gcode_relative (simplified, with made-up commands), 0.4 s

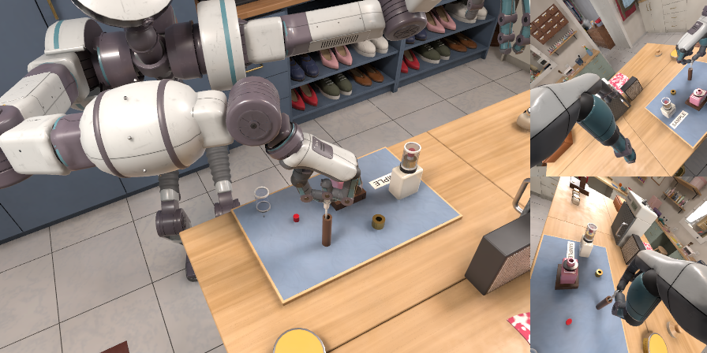R 647 347 1027, 0 -1 -100, 26 97 -1, 0, tips 24 43 133, 27 69 136, 9 54 84. L 456 699 1233, 0 0 -100, -100 0 0, 119, tips 21 14 152, 30 -130 154, 6 -130 154. Camera 1145 214 1606, -71 3 -70, 13 99 -8

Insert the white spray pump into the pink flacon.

T1 G91 G1 X-33.1 Y20.1 Z49.1 A0.1 B0.0 C1.5 S0.0
T1 M100 (middle) 0.0 0.1 -2.7
T2 G91 G1 X-0.1 Y0.1 Z0.0
